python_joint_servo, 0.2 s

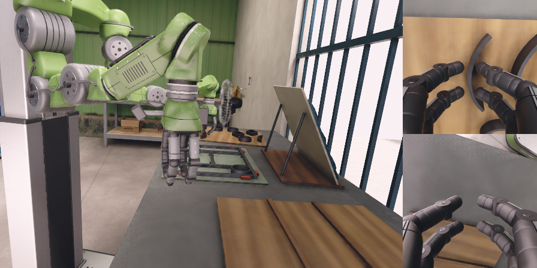R joints 23 6 85 24 115 154 -26, 522 -383 126, 0 0 -100, -47 88 0, 17, tips 18 -16 147, 18 17 147, -18 16 146, -18 -16 146. L joints 38 0 71 39 56 -143 20, 451 487 40, 0 -1 -100, -100 -4 0, 14, tips 18 15 147, 18 -15 147, -18 -15 146, -18 15 146. Torso joints 684. Base. Camera 639 -847 314, -16 97 -21, 98 17 7
right.servo_j([0.401, 0.112, 1.482, 0.411, 2.010, 2.682, -0.448])
right.gripper.move(0.017)
right.move_thumb(0.018, -0.016, 0.147)
right.move_index(0.018, 0.017, 0.147)
right.move_middle(-0.018, 0.016, 0.146)
right.move_ring(-0.018, -0.016, 0.146)
left.servo_j([0.669, -0.001, 1.245, 0.675, 0.985, -2.492, 0.353])
left.gripper.move(0.014)
left.move_thumb(0.018, 0.015, 0.147)
left.move_index(0.018, -0.015, 0.147)
left.move_middle(-0.018, -0.015, 0.146)
left.move_ring(-0.018, 0.015, 0.146)
torso.move(0.684)
base.move(0.000, 0.000, 0.000)

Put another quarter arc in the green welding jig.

right.move_middle(-0.018, 0.016, 0.147)
right.move_ring(-0.018, -0.017, 0.147)
left.servo_j([0.667, -0.003, 1.221, 0.690, 0.966, -2.467, 0.335])
left.gripper.move(0.010)
left.move_thumb(0.018, 0.011, 0.147)
left.move_index(0.018, -0.012, 0.147)
left.move_middle(-0.018, -0.013, 0.146)
left.move_ring(-0.018, 0.013, 0.147)
